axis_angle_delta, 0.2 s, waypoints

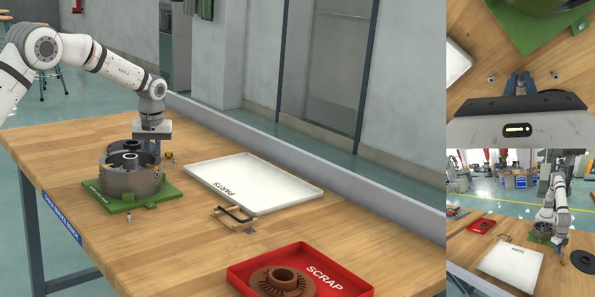R 651 217 20, 4 6 -100, -89 46 0, 17. Camera 98 -1075 580, 49 80 -35, 86 -51 4

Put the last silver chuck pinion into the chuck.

position: -0.7 -0.7 3.5; rotation: 0.22 -0.93 0.28 0.1; gripper: 0.0
